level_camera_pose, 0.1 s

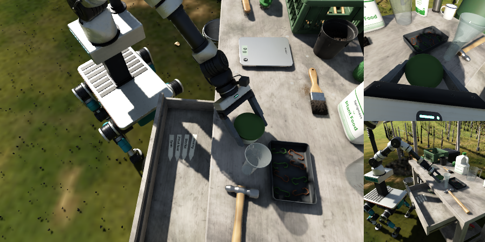R 205 720 324, 49 64 -59, -77 0 -64, 106. Camera 1638, -5 88 46, 100 6 0
R551680331549564441423500436106

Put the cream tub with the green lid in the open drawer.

R542673328546564439420500440101
